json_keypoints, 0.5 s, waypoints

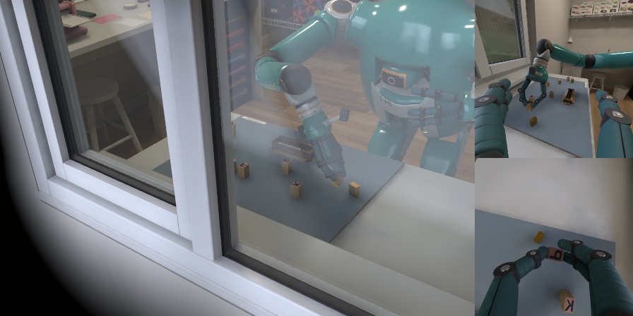R 616 52 844, 3 53 -85, 96 23 18, 16, tips 0 -17 145, 12 14 145, -12 19 146. L 481 168 989, 33 -94 -7, -95 -32 -2, 126, tips 0 75 145, 12 -74 147, -12 -74 147. Camera 1596 551 1521, -67 -55 -50, -61 79 -5
{"right": {"points": [611.7, -11.5, 946.0, 598.6, 48.4, 841.3, 632.8, 56.4, 847.7], "thumb": [0.0, -16.5, 144.9], "index": [11.5, 13.9, 145.4], "middle": [-11.5, 18.6, 146.3]}, "left": {"points": [441.7, 280.7, 997.5, 411.7, 143.8, 987.5, 549.8, 191.3, 990.6], "thumb": [0.0, 75.2, 145.4], "index": [11.5, -74.1, 146.5], "middle": [-11.5, -74.1, 146.5]}}

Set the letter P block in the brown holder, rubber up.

{"right": {"points": [610.8, -13.4, 958.0, 604.6, 48.1, 854.6, 624.9, 52.9, 858.4], "thumb": [0.0, -14.0, 144.7], "index": [11.5, 14.7, 145.7], "middle": [-11.5, 13.7, 145.3]}}
